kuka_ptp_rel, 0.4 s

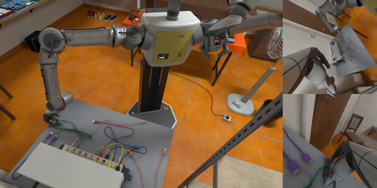R joints 58 99 -123 92 -138 39 -19, 271 -773 7, 23 -6 -97, -30 -95 -1, 11, tips 16 31 122, 18 71 124, 7 47 80, -11 43 72. L joints 108 67 -51 135 108 -65 -5, 443 31 566, 51 1 -86, 13 99 9, 16, tips 16 -28 122, 17 -73 124, 7 -47 80, -11 -43 71. Torso joints 770. Base. Camera 879 -369 923, -63 17 -76, 21 98 4

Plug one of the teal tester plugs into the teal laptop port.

R: PTP_REL {A1 -0.85, A2 -0.91, A3 0.28, A4 -0.79, A5 -0.14, A6 -0.37, A7 0.66}
R: GRIP(10.6)
L: PTP_REL {A1 0.09, A2 -0.27, A3 -0.13, A4 -0.20, A5 -0.11, A6 -0.08, A7 0.04}
